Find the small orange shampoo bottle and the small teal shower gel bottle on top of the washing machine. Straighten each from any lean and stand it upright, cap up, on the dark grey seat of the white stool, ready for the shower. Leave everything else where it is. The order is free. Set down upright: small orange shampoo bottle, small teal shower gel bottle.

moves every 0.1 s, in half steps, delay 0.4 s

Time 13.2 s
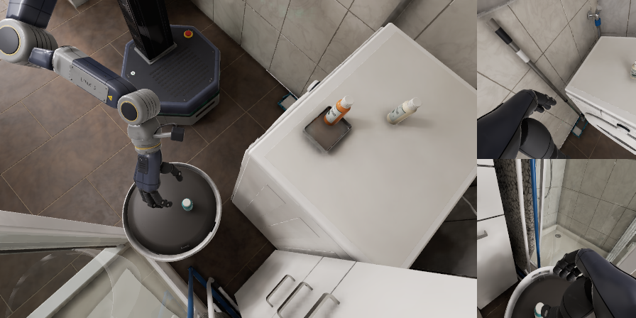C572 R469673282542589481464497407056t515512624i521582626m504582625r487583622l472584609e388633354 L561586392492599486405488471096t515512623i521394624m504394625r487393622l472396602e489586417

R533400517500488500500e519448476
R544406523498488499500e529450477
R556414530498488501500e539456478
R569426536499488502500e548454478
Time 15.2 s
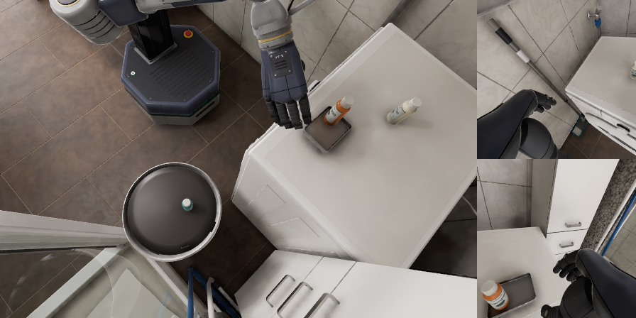C572 R545620319544590496506493400056t515512624i521582626m504582625r487583622l472584609e445598350 L561586392492599486405488471096t515512623i521394624m504394625r487393622l472396602e488585417

R526498518
R507498506
hold
hold
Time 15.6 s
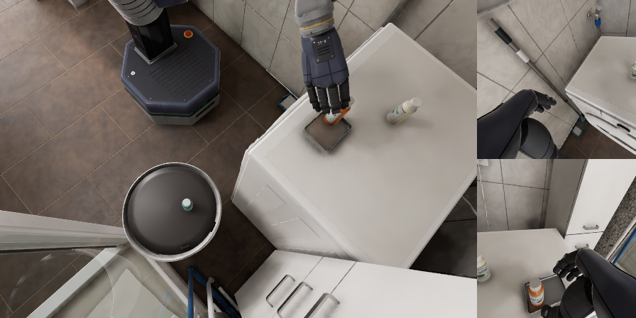C572 R562620327544590497509492401056t515512624i521582626m504582625r487583622l472584609e460596360 L561586392492599486405488471096t515512623i521394624m504394625r487393622l472396602e488585417

hold
hold
hold
R497500503
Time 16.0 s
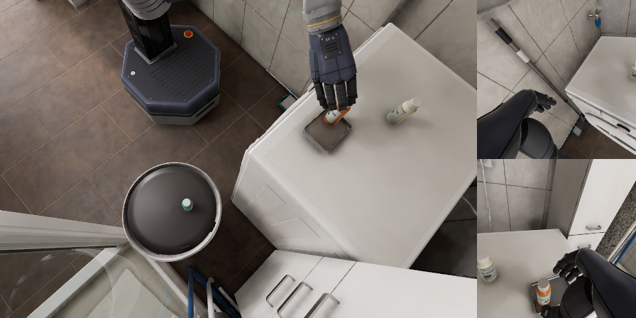C572 R563620327544590497509492401056t515512624i521582626m504582625r487583622l472584609e461596361 L561586392492599486405488471096t515512623i521394624m504394625r487393622l472396602e488585417

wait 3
R505516497t500505500i500496500m500496500r500496500l500496500
R512536493m500495500r500495500
R517550490i500496500l500497500
R519552491t500505500m500499500r500496500l500497500
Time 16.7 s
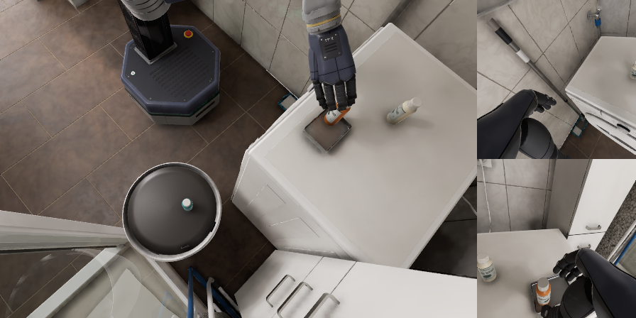C572 R562620328544590496508492401056t515512624i521582626m504582625r487583622l472584609e460596361 L561586392492599486405488471096t515512623i521394624m504394625r487393622l472396602e488585417

R516544494t500502500i500497500m500497500
R509528496t500504500i500496500m500498500
R502514499t501512498i500492498m500495499
Rt500499500i500499500m500499500
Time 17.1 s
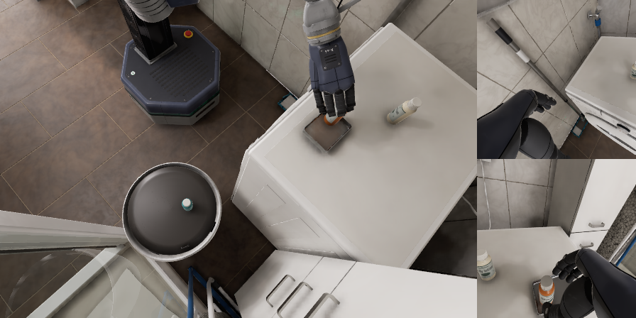C572 R566629326544590497509492401047t515516624i521578626m504578625r488578622l472580609e463600363 L561586392492599486405488471096t515512623i521394624m504394625r487393622l472396602e488585417

Ri500502500
Rt499500501i500498501m500497501r500495500l500496500
Rt500511500i500488500m500488500r500487500l500488500
Ri500488500m500488500r500487500l500488500
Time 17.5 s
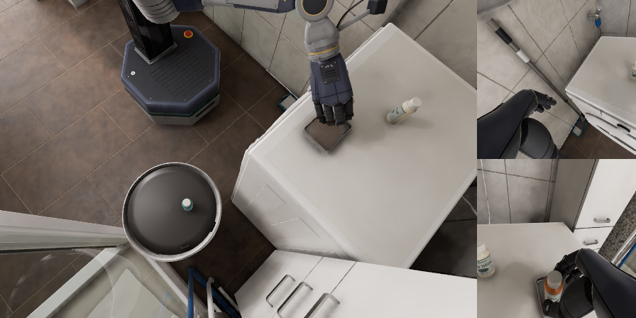C572 R568635324544590497509492401033t516525623i521572625m504574625r488576622l472578609e465602365 L561586392492599486405488471096t515512623i521394624m504394625r487393622l472396602e488585417

Rt500502499i500498499m500499499r500494499l500493500
Rt501510497i499497498m500500498
Rt502518495i499493497m500498498
Rt502519494i499490497m500496498
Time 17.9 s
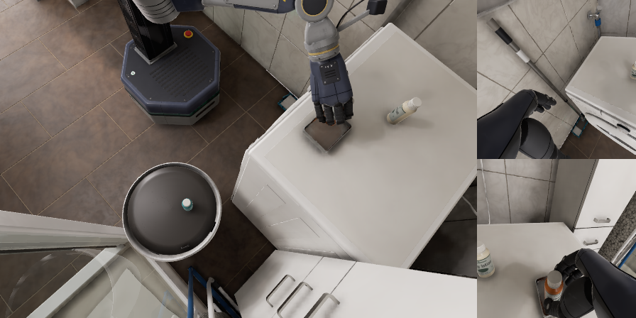C572 R568635324544590497509492401027t515525625i521568626m504568626r487567622l472570609e465602365 L561586392492599486405488471096t515512623i521394624m504394625r487393622l472396602e488585417

R499490504t501518495i500489497m500494498r500499500l500499500
R499482504i500488497
R499476504
R497470503500502500500
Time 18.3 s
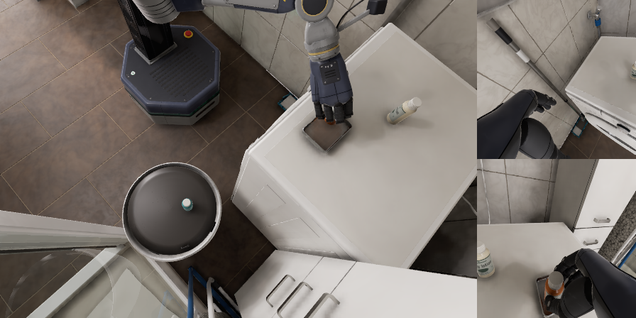C572 R568635324544590497509492401026t515527624i521568625m504569625r487564621l472566609e465602365 L561586392492599486405488471096t515512623i521394624m504394625r487393622l472396602e488585417

R490456506502512499500
R480442505504522495500e505466505
R463440504502526494500e494464492
R456448502501526496500e488478490
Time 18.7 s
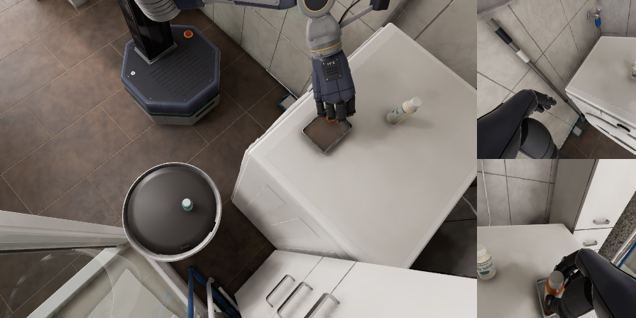C572 R568631325544590496508492401025t515528624i521568625m504569625r487563621l472565609e466600366 L561586392492599486405488471096t515512623i521394624m504394625r487393622l472396602e488585417

R470470502502516499500e497486497
R489490501502506499500e504494501
hold
hold
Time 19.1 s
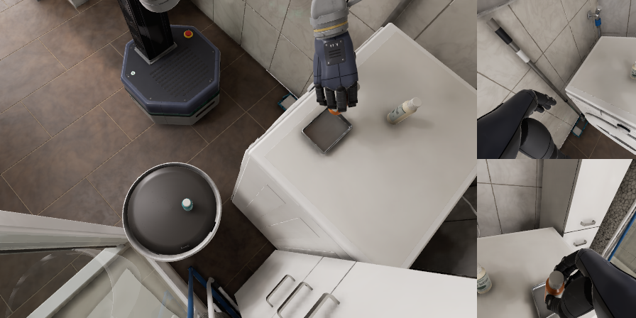C572 R563620325546588491492494401025t515528624i521568625m504569625r487563621l472565609e464593364 L561586392492599485405488471096t515512623i521394624m504394625r487393622l472396602e488585417

R472498490
R442498476500502500500
R418500460500506500500
R407498453502506501500e421512447
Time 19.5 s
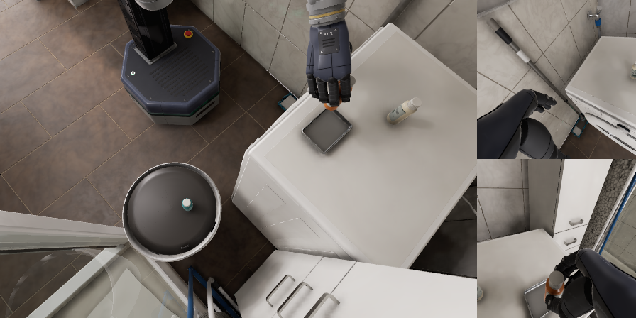C572 R560617325546588489487495401025t515528624i521568625m504569625r487563621l472565609e464593364 L561586392492599485405488471096t515512623i521394624m504394625r487393622l472396602e488585417

R401498452502506499500e415510449
R401498454502506499500e414514457
R403498452502508501500e418512467
R403498452502510501500e420508474
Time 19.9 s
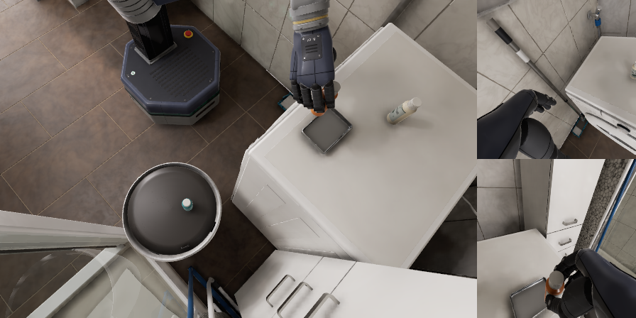C572 R547617318546588488484495401025t515528624i521568625m504569625r487563621l472565609e449595353 L561586392492599485405488471096t515512623i521394624m504394625r487393622l472396602e488585417

R403498452502510499500
R403502454502510499500
R405506455502510501500e426516490
R405512453502510501500e427514494
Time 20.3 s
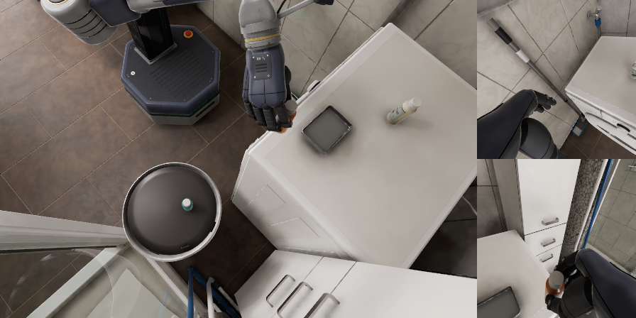C572 R528617308546588487480496402025t515528624i521568625m504569625r487563621l472565609e435597346 L561586392492599486405488471096t515512623i521394624m504394625r487393622l472396602e489586417

R405520455502510499500e428522499
R409526456502510499500e431528503
R410534456502510499500e436528507
R414544459502510501500e441532511
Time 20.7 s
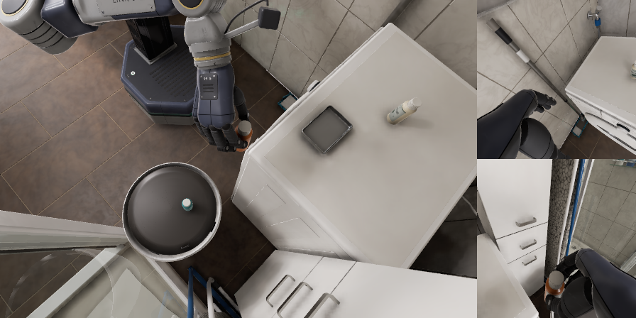C572 R504618296546588484471498404025t515528624i521568625m504569625r487563621l472565609e413601342 L561586392492599486405488471096t515512623i521394624m504394625r487393622l472396602e488585417

R419554463502512501500e446536514
R425562464501512498500e450538517
R431572466501510498500e457544519
R436580470502510499500e465548521
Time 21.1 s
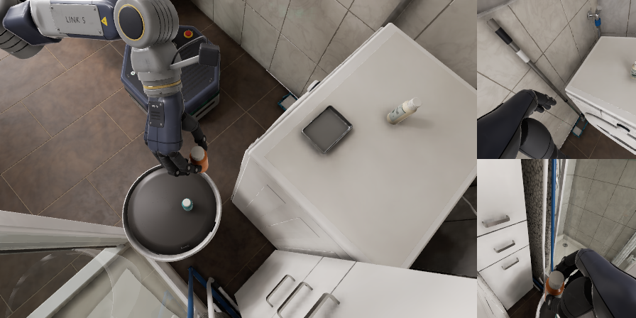C572 R484626286546587483464501407025t515528624i521568625m504569625r487563621l472565609e398608343 L561586392492599486405488471096t515512623i521394624m504394625r487393622l472396602e488585417

R445586474502510499500e473546522
R452590478500510500500e480546521
R459594482500510500500e488548522
R464598486502510499500e495544519
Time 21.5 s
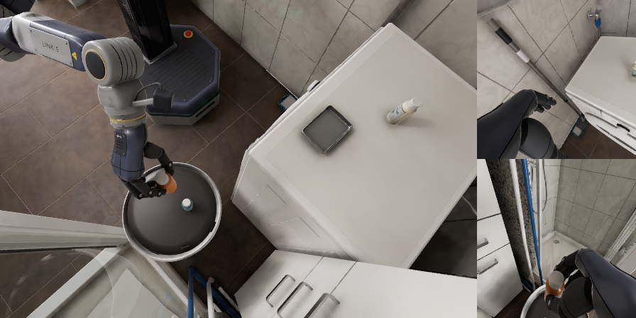C572 R468641277545587480456502410025t515528624i521568625m504569625r487563621l472565609e388617348 L561586392492599486405488471096t515512623i521394624m504394625r487393622l472396602e488585417

R470600488502510499500e501544519
R475602491500508500500e507544519
R481604495500506500500e514542516
R487604496500506500500e519540516
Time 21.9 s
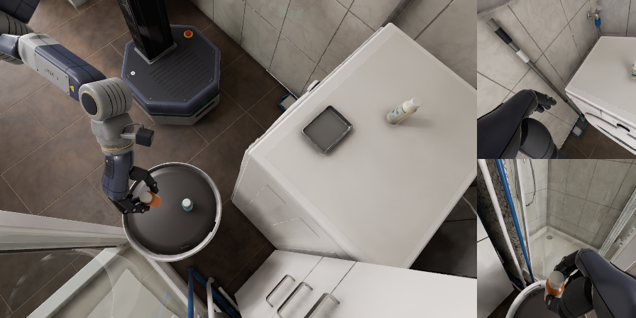C572 R458662272544587478450504413025t515528624i521568625m504569625r487563621l472565609e384627353 L561586392492599486405488471096t515512623i521394624m504394625r487393622l472396602e489585417

R490604497500506500500e527540514
R492604498e530536512
R496604501e534532512
R497602503e539528509
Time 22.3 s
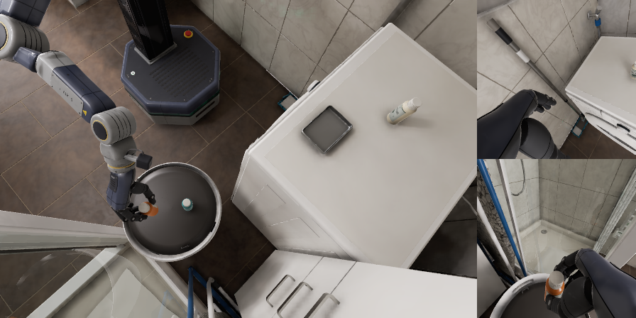C572 R453682269543587477446505416025t515528624i521568625m504569625r487563621l472565609e385634356 L561586392492599486405488471096t515512623i521394624m504394625r487393622l472396602e489585417

R499586504
R499566502
R500542500
R501524502
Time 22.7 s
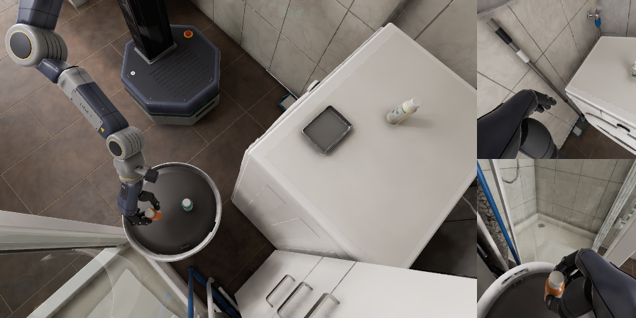C572 R451706269543587476444505418025t515528624i521568625m504569625r487563621l472565609e391643359 L561586392492599486405488471096t515512623i521394624m504394625r487393622l472396602e489585417

hold
R499500502
hold
R499496502
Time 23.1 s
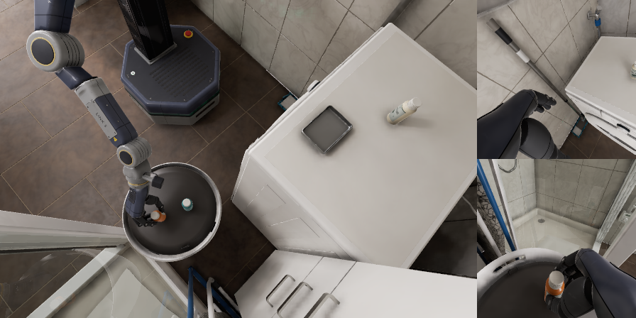C572 R451723269543587476444505418025t515528624i521568625m504569625r487563621l472565609e399647360 L561586392492599486405488471096t515512623i521394624m504394625r487393622l472396602e488585417

hold
R499498502
R499502502t501512497i499491498m501495499
Rt500504499i500497499m500498499
Rt500499500i500501500m500501500r500501500l500501500
Rt500498500i500502500m500502500r500503500l500503500
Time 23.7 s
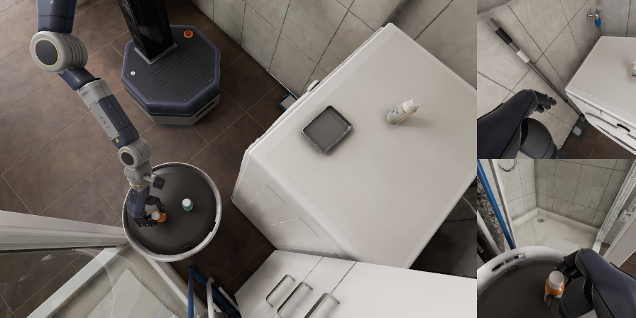C572 R451724269543587476444505418025t515528624i521568625m504569625r487563621l472565609e400647360 L561586392492599486405488471096t515512623i521394624m504394625r487393622l472396602e488585417

Rt500497500i500503500m500503500r500504500l500504500
Rt500496500i500504500m500504500r500505500l500505500
Rt500494500i500505500m500504500r500510500l500511500
hold
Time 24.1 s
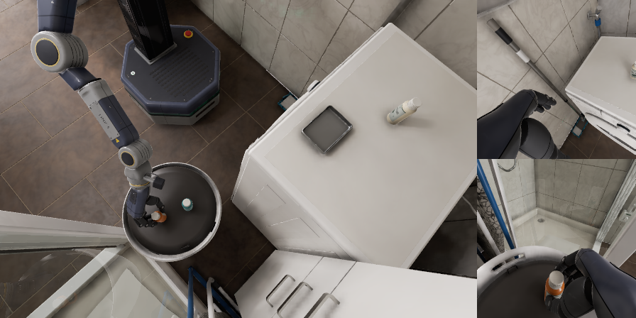C572 R451724268543587476444505418028t515526624i522570625m504570625r487563621l472565609e400647360 L561586392492599486405488471096t515512623i521394624m504394625r487393622l472396602e488585417

Rt500496501l501505500
hold
R499492504t500495500i500503500m500504500r500504500l500503500
R492472508t500493500i500507500m500507500r500507500l500506500
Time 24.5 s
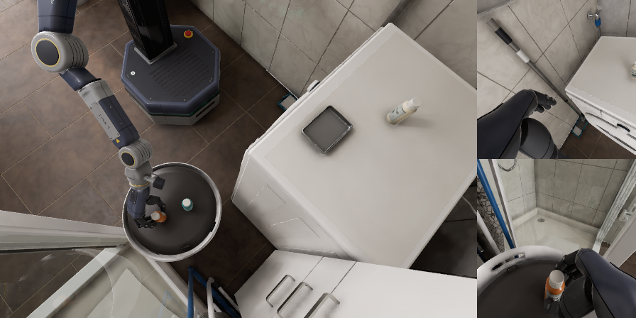C572 R451724269543587476444505418039t515521624i522575625m504575625r487574621l472577609e400647360 L561586392492599486405488471096t515512623i521394624m504394625r487393622l472396602e488585417

R482450512l500506500e455492504
R477424514e441484504
R475406516501500498500e438480506
R477398514e445476505
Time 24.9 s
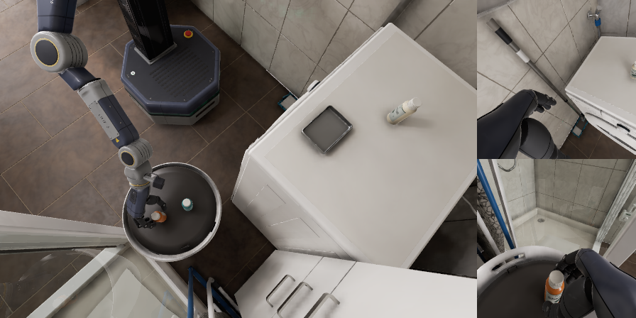C572 R451723269543587476444505418046t514516624i522577625m504577625r487578621l472580610e400647360 L561586392492599486405488471096t515512623i521394624m504394625r487393622l472396602e488585417

R482398512e456474500
R487414509e468474495
R490434507
R495462505
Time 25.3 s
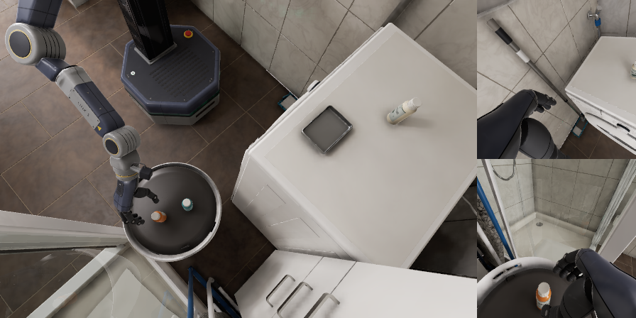C572 R445703272543587476443505418055t514512624i522582625m504582625r487582621l472585610e384643362 L561585392492599486405488471096t515512623i521394624m504394625r487393622l472396602e488585417

R499486502
hold
hold
hold
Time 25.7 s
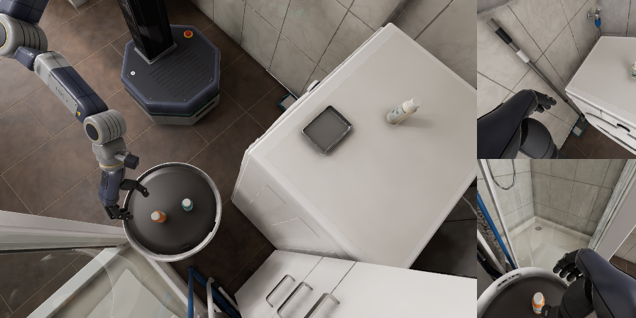C572 R443689273543587476443506418055t514512624i522582625m504582625r487582621l472585610e378639362 L561586392492599486405488471096t515512623i521394624m504394625r487393622l472396602e489585417

hold
hold
R501496502
hold
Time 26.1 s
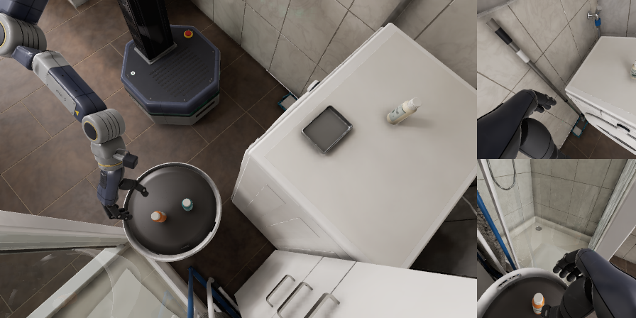C572 R443689273543587476443506418055t514512624i522582625m504582625r487582621l472585610e379639362 L561586392492599486405488471096t515512623i521394624m504394625r487393622l472396602e489585417

hold
hold
hold
hold
